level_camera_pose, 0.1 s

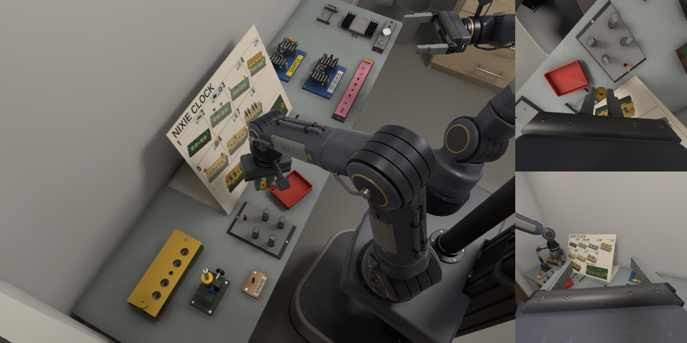R 432 649 814, -100 7 -6, -6 5 100, 110. L 59 856 481, 0 100 0, -96 0 -29, 20. Camera 1759, 5 86 52, 100 -5 0
R608662453400507494494505600110 L515714370500600500404500471020

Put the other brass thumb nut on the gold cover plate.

R608662453400507494495505600110 L503714361500600500413500451000
